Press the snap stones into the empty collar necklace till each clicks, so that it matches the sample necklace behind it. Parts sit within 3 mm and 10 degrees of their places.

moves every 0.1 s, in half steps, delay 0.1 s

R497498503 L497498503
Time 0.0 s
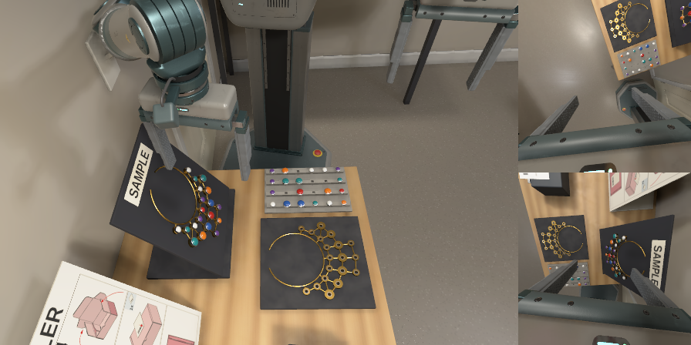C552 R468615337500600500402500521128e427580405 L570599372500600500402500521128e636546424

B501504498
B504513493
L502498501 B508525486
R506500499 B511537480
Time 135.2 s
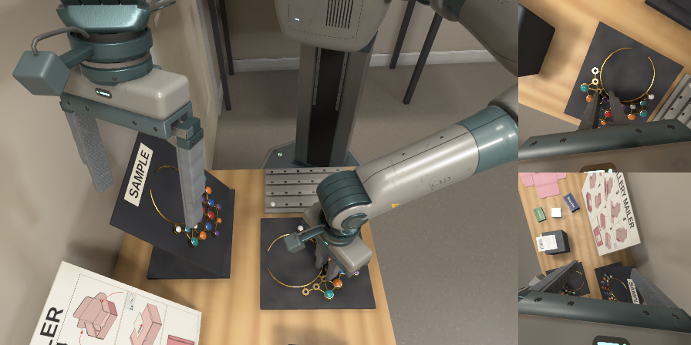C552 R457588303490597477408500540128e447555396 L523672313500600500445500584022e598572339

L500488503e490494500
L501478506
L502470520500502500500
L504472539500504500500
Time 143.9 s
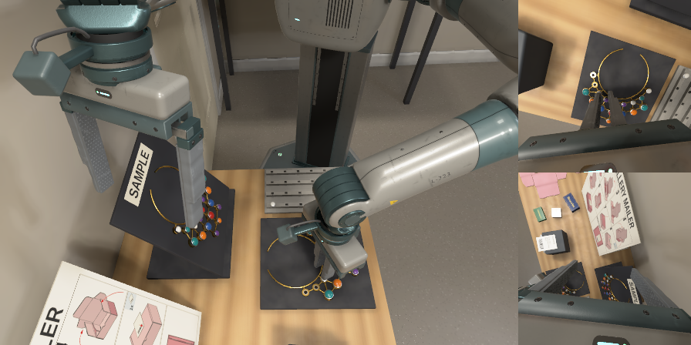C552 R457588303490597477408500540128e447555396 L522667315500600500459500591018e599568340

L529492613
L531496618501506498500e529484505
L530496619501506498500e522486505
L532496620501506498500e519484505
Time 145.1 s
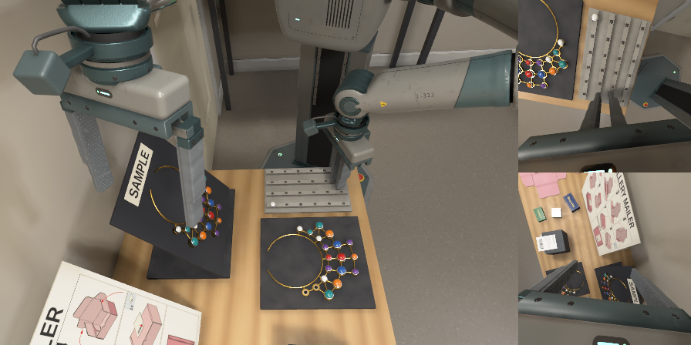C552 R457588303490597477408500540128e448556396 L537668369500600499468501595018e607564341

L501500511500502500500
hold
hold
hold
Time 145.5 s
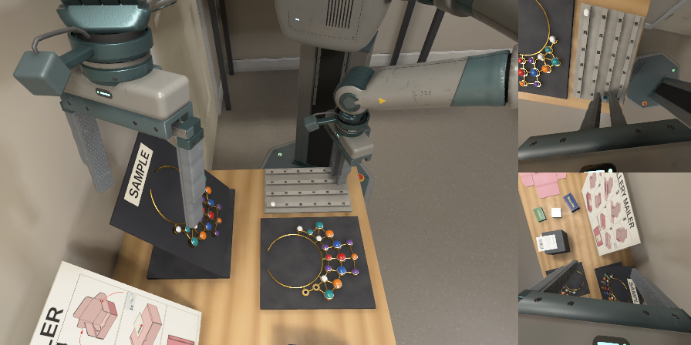C552 R457588303490597477408500540128e448556396 L537668370500600499469501595018e607564341

L500508503
L500518503
L500518503
hold
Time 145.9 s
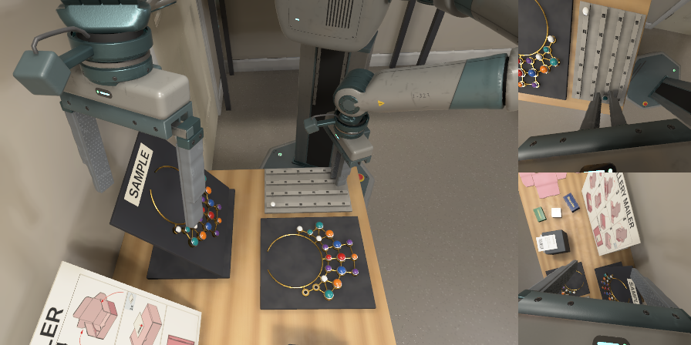C552 R457588303490597477408500540128e448556396 L537671370500600500469500595018e607566341

hold
hold
L499498504500500500483
hold
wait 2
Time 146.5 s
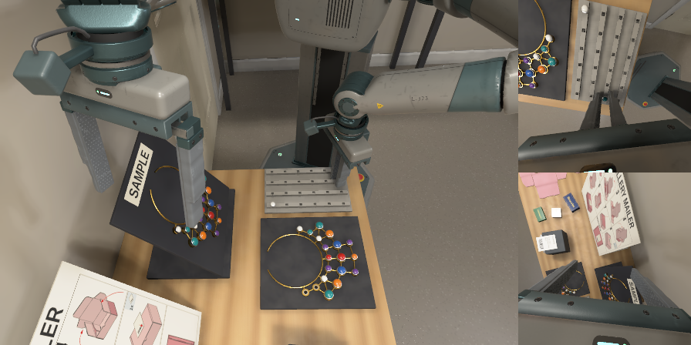C552 R457588303490597477408500540128e448556396 L537671370500600500469500595018e607566341

hold
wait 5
L500498500
hold
hold
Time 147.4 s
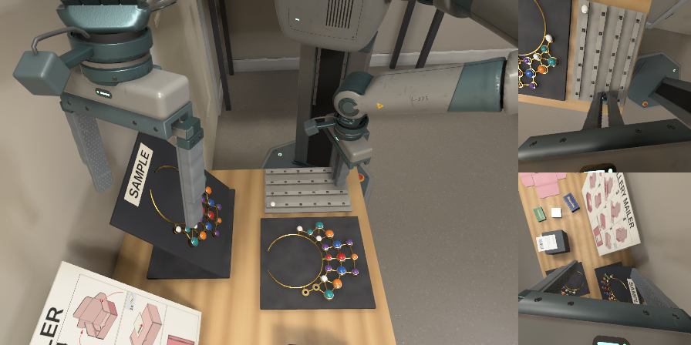C552 R457588303490597477408500540128e448556396 L537671370500600500469500595012e607566341

hold
L499486502500500500500
L498474499
L494470482
L488478464
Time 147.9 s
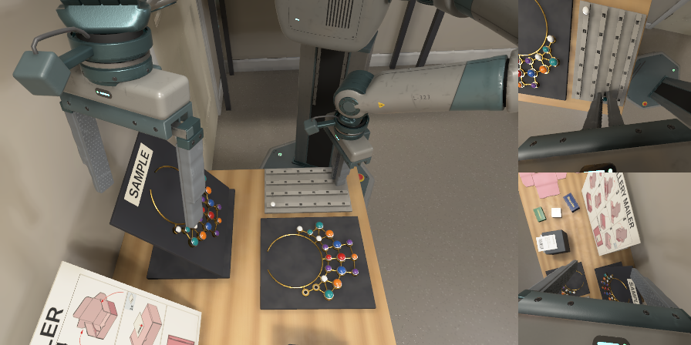C552 R457588303490597477408500540128e448556396 L537669370500600500469500595012e608564341

L477484436
L471486412e497494500
L464490394e488498498
L460494383e480502497
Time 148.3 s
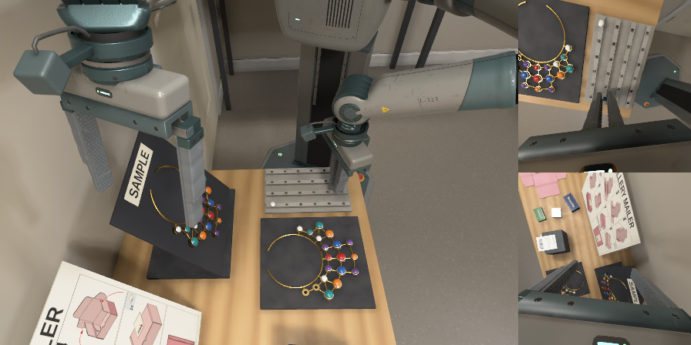C552 R457588303490597477408500540128e448556396 L534666360500600500469500595012e608563341

L458498379e471512495
L460498378e467516494
L458498379e459518493
L458498379e452522492
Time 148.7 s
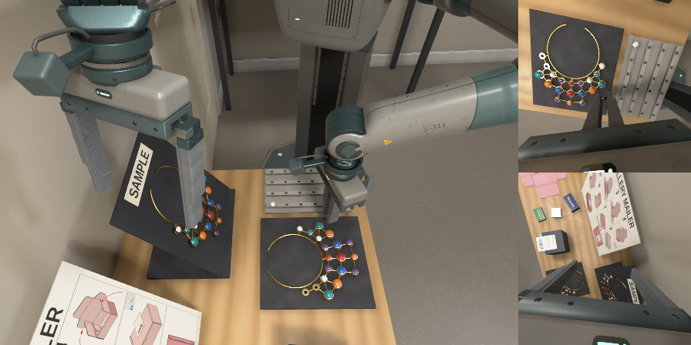C552 R457588303490597477408500540128e447556396 L526666336500600501469499595012e603564340

L458500379e445530492
L460500381e439534492
L464506394e440530495
L471510412
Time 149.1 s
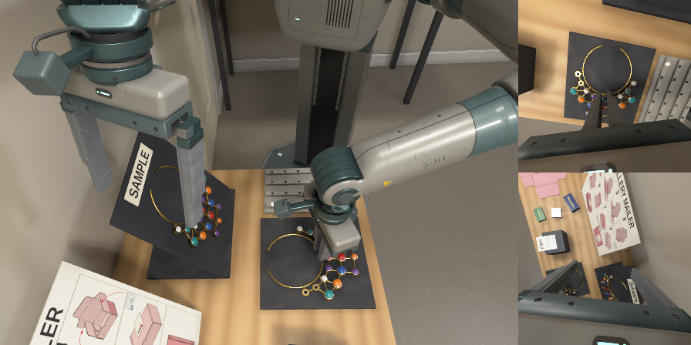C552 R457588303490597477408500540128e447555396 L520666318500600501469499595012e597568339

L478510441
L486506463
L494502482
L497500495
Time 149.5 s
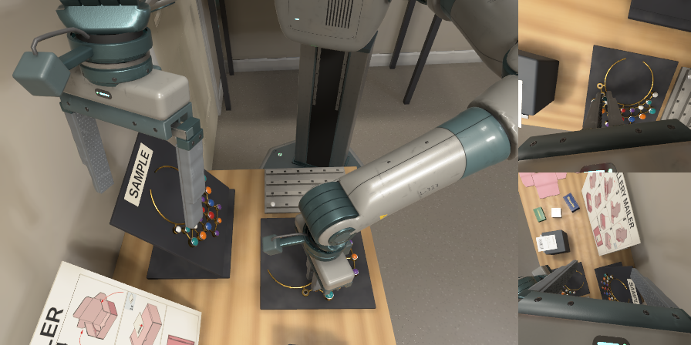C552 R456588303490597477408500540128e447555396 L516668305500600501469499595012e589572339

hold
hold
hold
L500508503
L500516503
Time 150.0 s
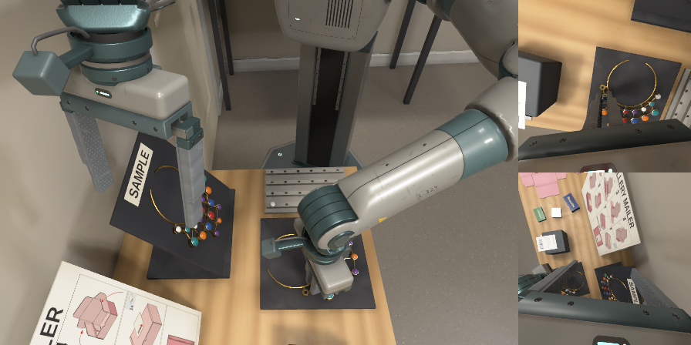C552 R457588303490597477408500540128e447555396 L515668304500600500469500595012e588572339

L500522503
L499518502
L499512502
hold
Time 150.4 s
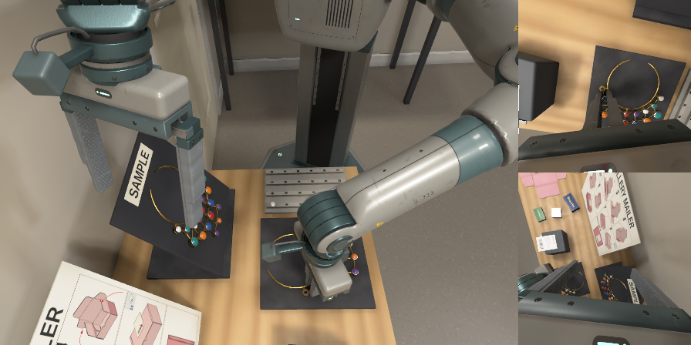C552 R457588303490597477408500540128e447555396 L516671304500600500469500595012e588574339

hold
hold
L500512503
L500520503
hold
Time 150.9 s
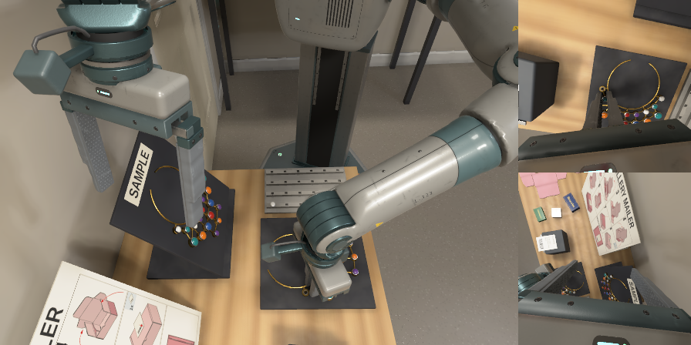C552 R457588303490597477408500540128e447555396 L515671304500600500469500595012e588575339

hold
L500510503
L500502503
hold
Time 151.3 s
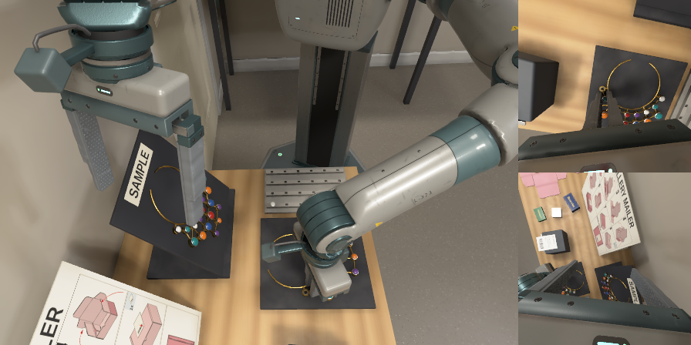C552 R457588303490597477408500540128e447556396 L516672304500600500469500595012e587575339

L499500504
hold
hold
hold
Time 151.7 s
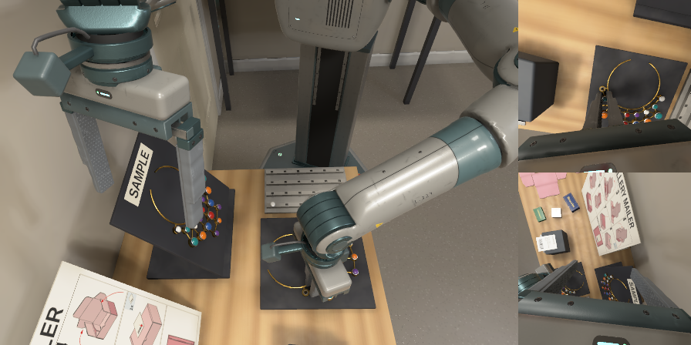C552 R457588303490597477408500540128e447555396 L516672304500600500469500595012e588575339

L499500504500500500510
L499500504500500500506
hold
hold
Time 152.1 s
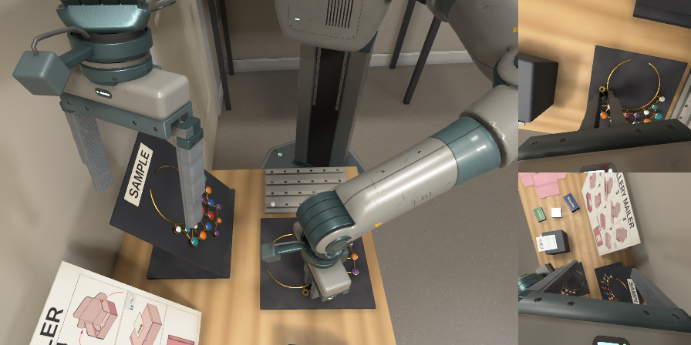C552 R456588303490597477408500540128e447555396 L515672304500600500469500595018e588575339

L500496503
L500486503
L499476504
L492472519
L487476538e493480502
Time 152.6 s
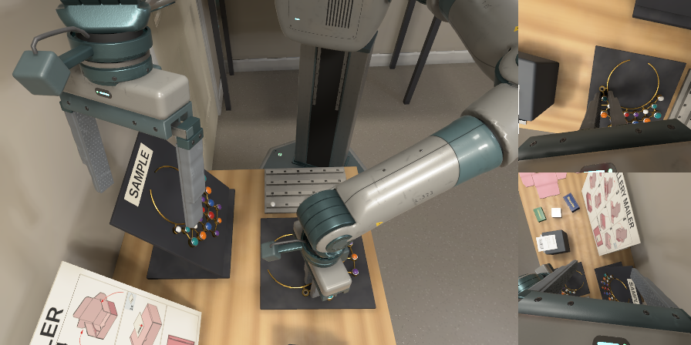C552 R457588303490597477408500540128e447555396 L515670304500600500469500595018e588574339

L477482564e487476503
L469484583
L461490600
L456492609
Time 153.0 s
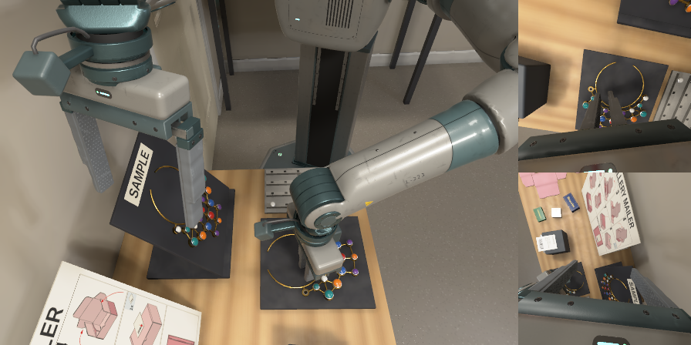C552 R457588303490597477408500540128e447555396 L512667313500600500469500595018e588569339

L457496614
L457496614e459486506
L457496614
L458498613
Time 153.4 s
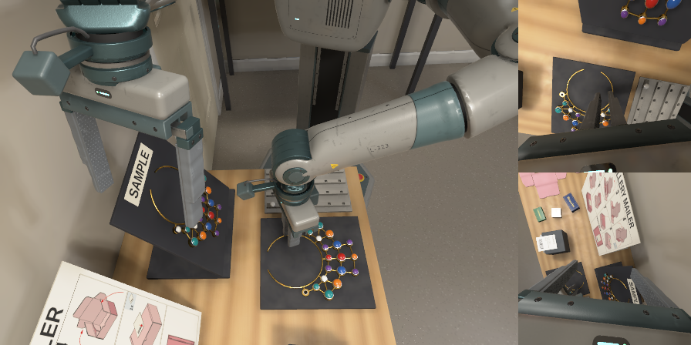C552 R456588303490597477408500540128e447555396 L505666332500600499469501595018e583566340

L463504601
L469510583
L479510558
L486508540
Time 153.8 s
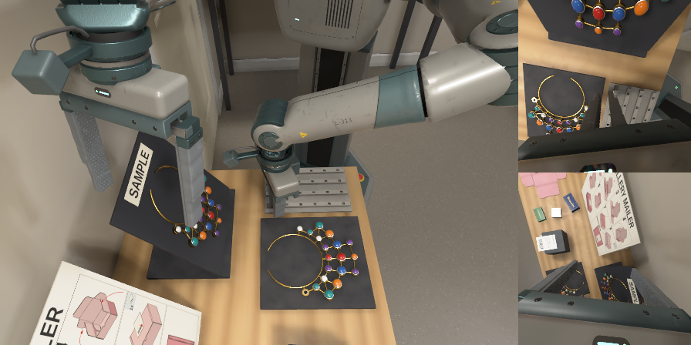C552 R456588303490597477408500540128e447555396 L498667349500600499469501595018e575565341

L495504522
hold
hold
L500498503
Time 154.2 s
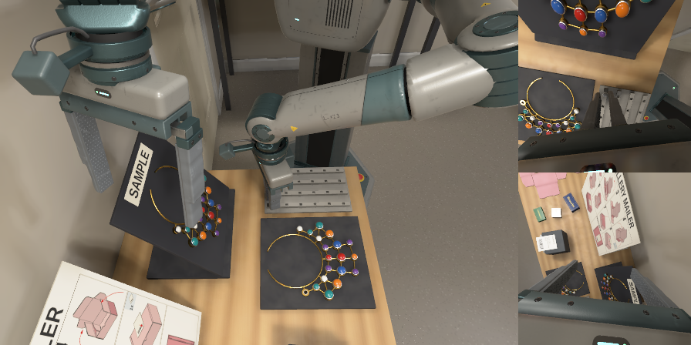C552 R456588303490597477408500540128e447556396 L496668354500600500469500595018e572565342

hold
L499500502
L499510502
L500518503e493512499
L500516503e493512499
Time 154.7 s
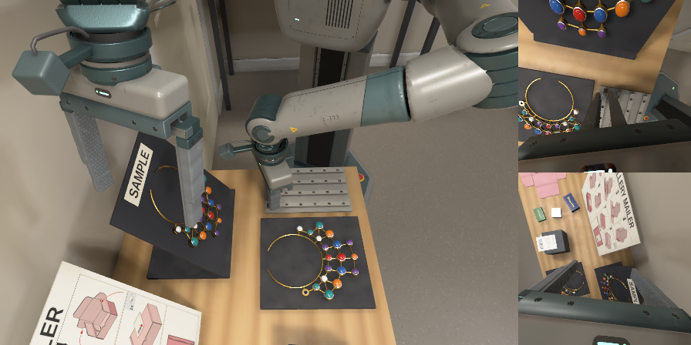C552 R456588303490597477408500540128e447556396 L496670354500600500469500595018e572566342

Le494504501
hold
hold
hold
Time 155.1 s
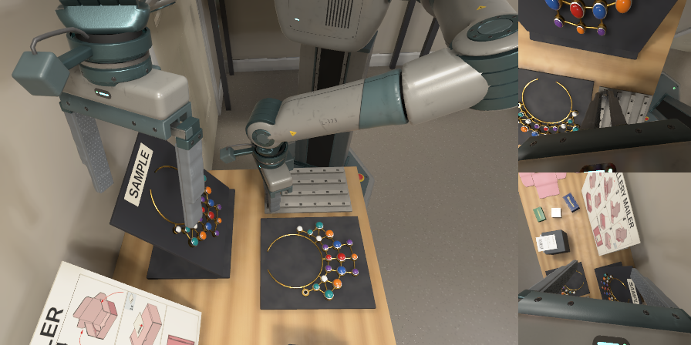C552 R456588303490597477408500540128e447556396 L496671354500600500469500595018e571567342

L500498503500500500483
hold
hold
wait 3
L502486501
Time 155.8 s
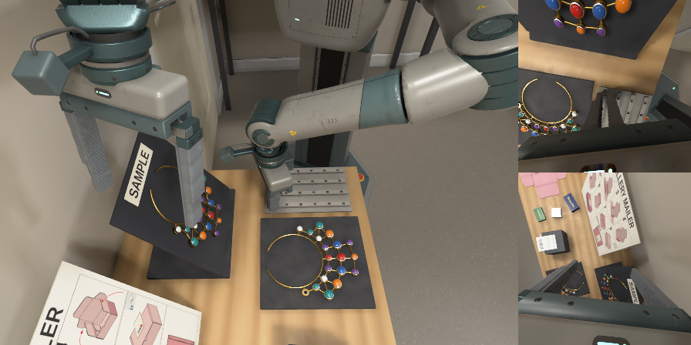C552 R456588303490597477408500540128e447556396 L496671354500600500469500595012e571566342

L501474498
L505470484
L510476465
L519482438
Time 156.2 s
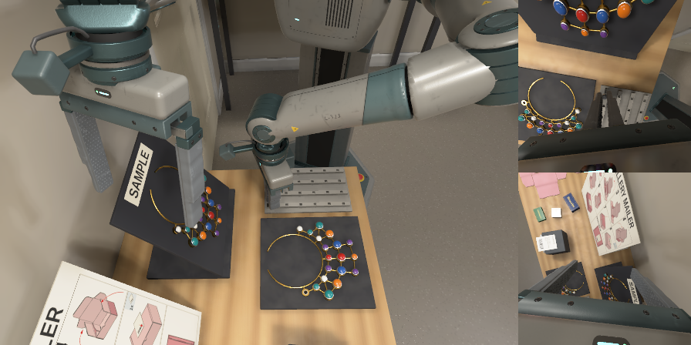C552 R456588303490597477408500540128e447556396 L496667352500600500469500595012e573565342

L526486416
L532492400e539510493
L532496393e533516494
L533498385e528520494
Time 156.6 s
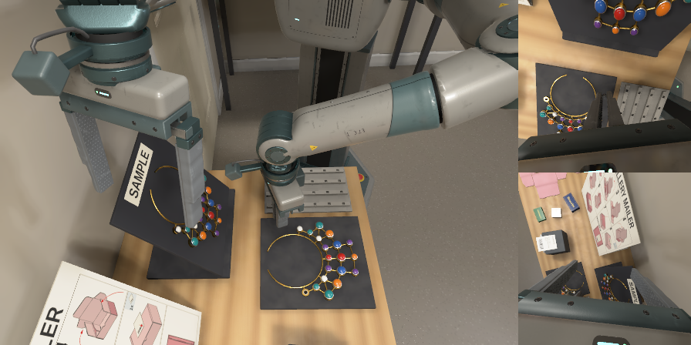C552 R457588303490597477408500540128e447556396 L501666335500600501469499595012e580566340

L533498385e519522495
L534498384e514526496
L533500388e505528497
L531506401e500532497
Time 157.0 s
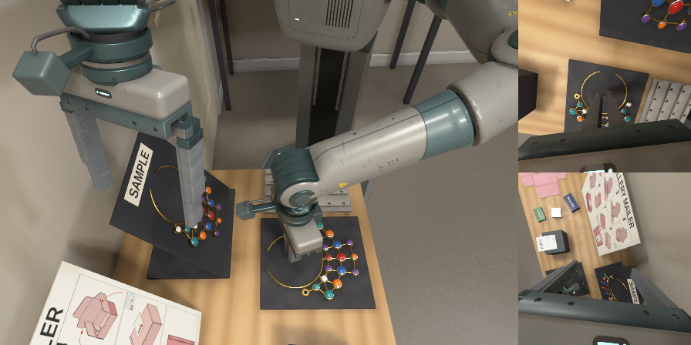C552 R456588303490597477408500540128e447556396 L507666317500600501469499595012e583568340

L524510419e491530498
L517510444e490522500
L510508465
L507502482
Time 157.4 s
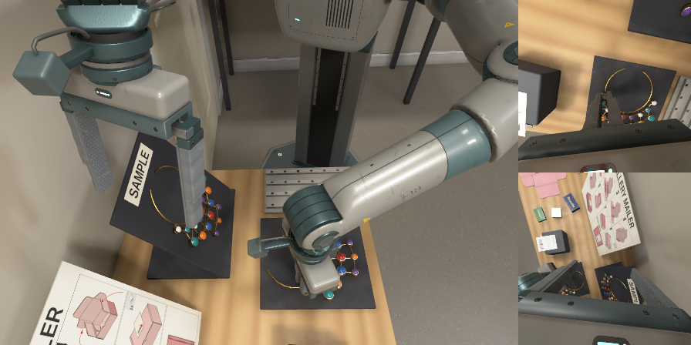C552 R457588303490597477408500540128e447555396 L511668303500600501469499595012e584573339

hold
hold
hold
hold
L500508503
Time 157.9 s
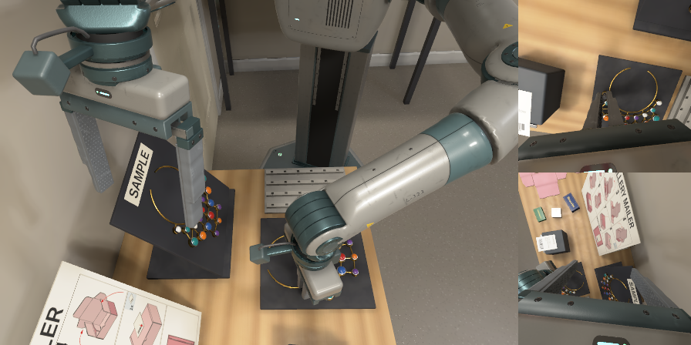C552 R457588303490597477408500540128e447556396 L511668301500600500469500595012e583573339

L500516503
L499522504
L499520504
hold
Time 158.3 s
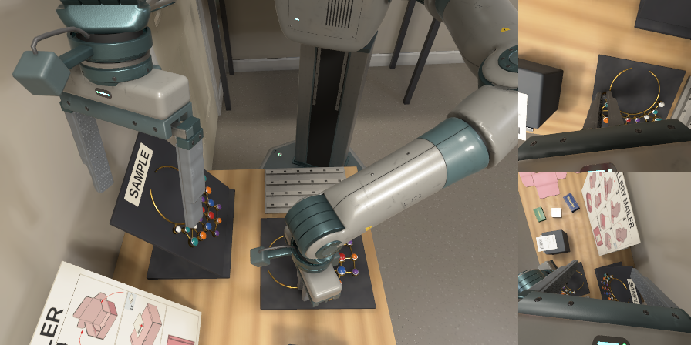C552 R457588303490597477408500540128e447556396 L511671301500600500469500595012e583575339

L500504503
hold
hold
L500512503
L500518503
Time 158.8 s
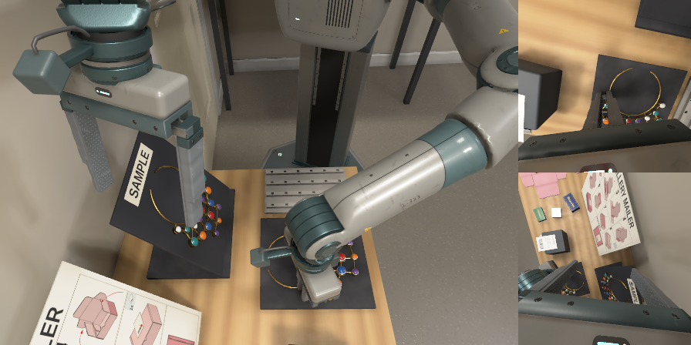C552 R457588303490597477408500540128e447556396 L511671302500600500469500595012e583576339

L500520503
L500518503
L500510503
L500502503
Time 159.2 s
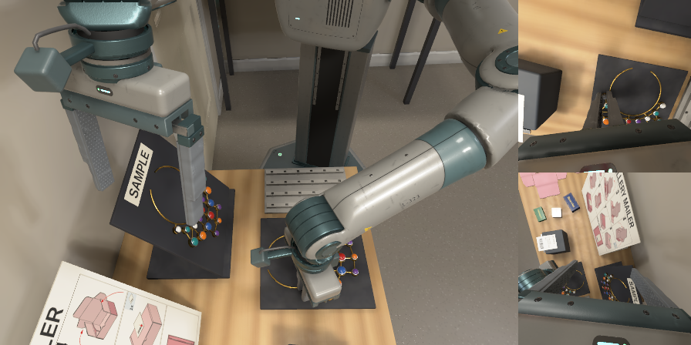C552 R457588303490597477408500540128e448556396 L511672302500600500469500595012e583576339

L500500503
hold
hold
L500500503499500502510
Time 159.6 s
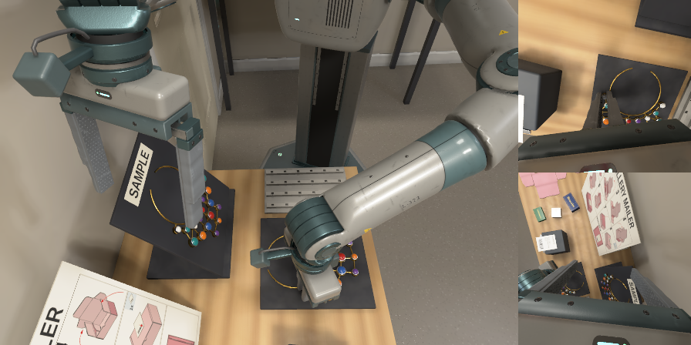C552 R457588303490597477408500540128e447556396 L511672302500600500469500595012e583576339

L500500503500500500506
L500498503
L499486502500500500500
L499472504500498500500
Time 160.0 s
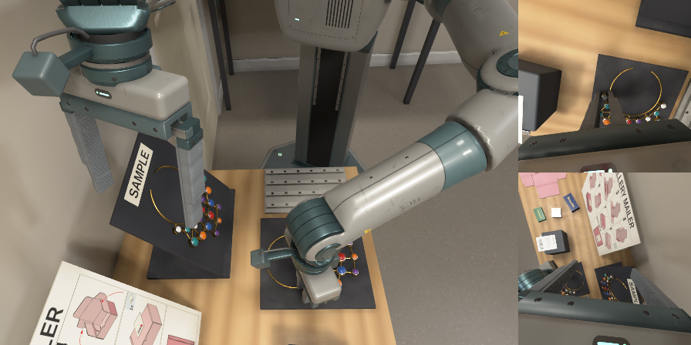C552 R456588303490597477408500540128e447555396 L511672301500600500469500595018e583576339

L502460507499484502500e500478500
L506454512500470500500e507468503
L511440519500458500500
L513426526500454500540
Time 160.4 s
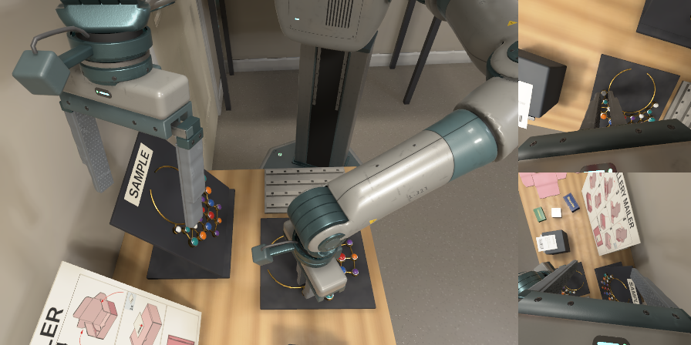C552 R457588303490597477408500540128e447555396 L512666302500600500458500591018e585572339

L516412528500452500540
L518404532500454500540e524438509
L519400533501454498540e526436513
L519400533501454498540e522436515
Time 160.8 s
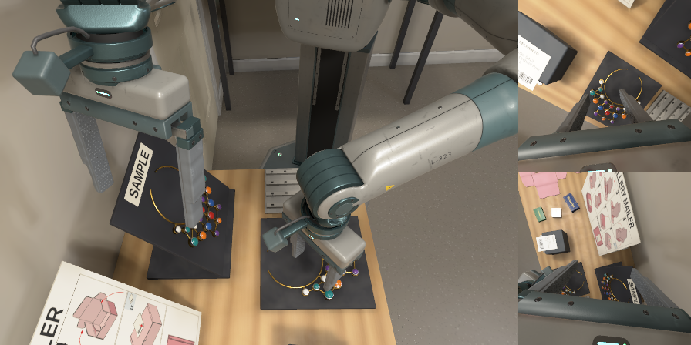C552 R457588303490597477408500540128e447555396 L515651307499600499434500575087e590562340

L516412528501454498530
L512426523500454500500
L509448518503462500500
L506466512502470501500
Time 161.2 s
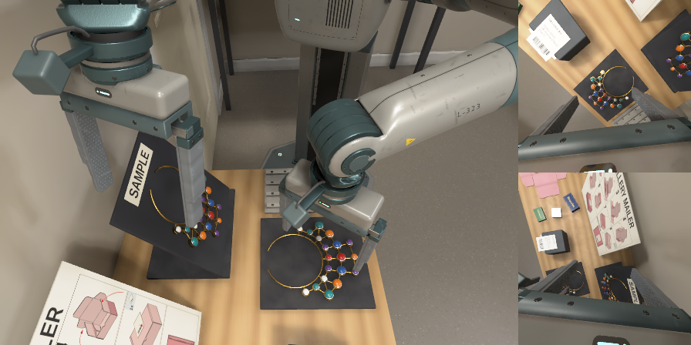C552 R457588303490597477408500540128e447556396 L518635312500600499415500552128e596550343

L502482510
L501490506500492500500
hold
hold
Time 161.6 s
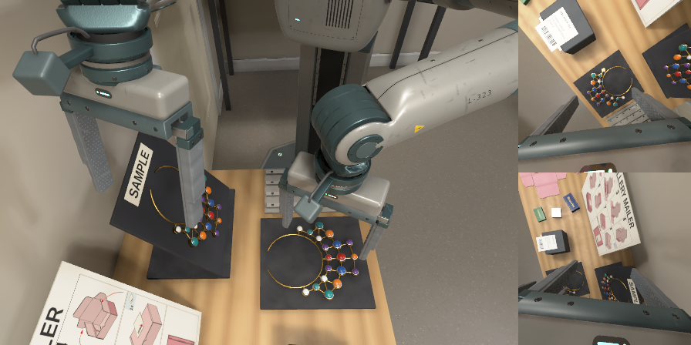C552 R457588303490597477408500540128e447556396 L518633312499600500411499545128e596549344

hold
hold
hold
hold
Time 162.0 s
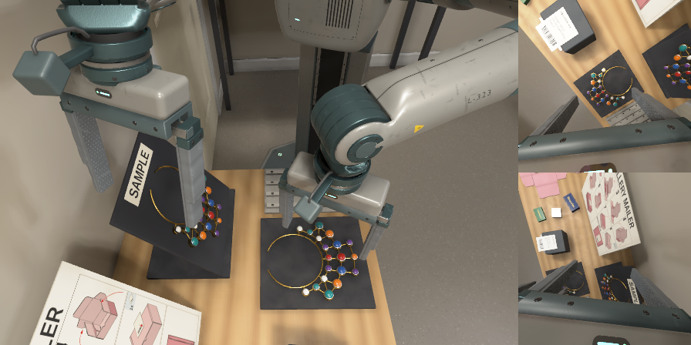C552 R457588303490597477408500540128e447556396 L518633312500600500411500545128e596549344

hold
hold
hold
hold
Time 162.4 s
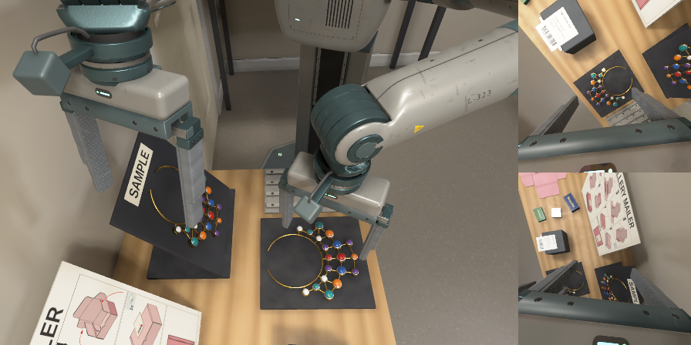C552 R457588303490597477408500540128e447556396 L518633312500600500411500545128e596549344

done
